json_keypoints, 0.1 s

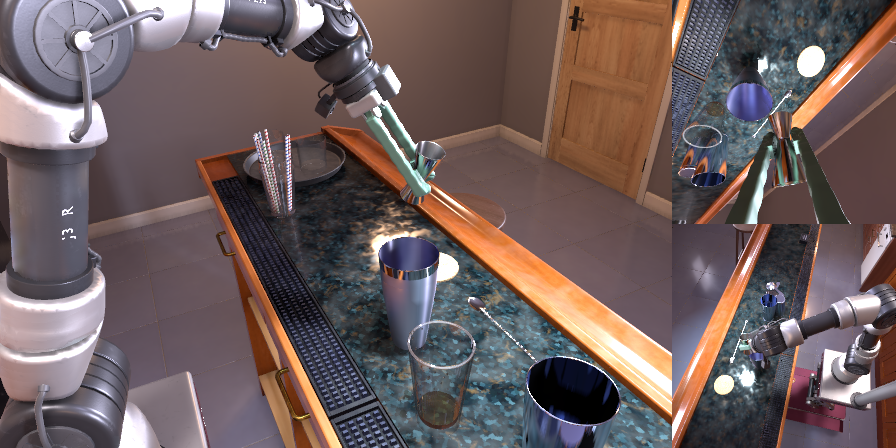R 558 106 282, 45 -23 -86, 65 75 13, 21. Camera 199 -488 627, 30 80 -52, 92 -39 -7
{"arm": {"points": [504.2, 133.5, 386.1, 544.3, 90.3, 279.5, 571.2, 121.2, 285.1]}}

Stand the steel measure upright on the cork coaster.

{"arm": {"points": [528.6, 182.0, 362.4, 583.2, 134.3, 266.4, 596.1, 149.6, 268.2]}}
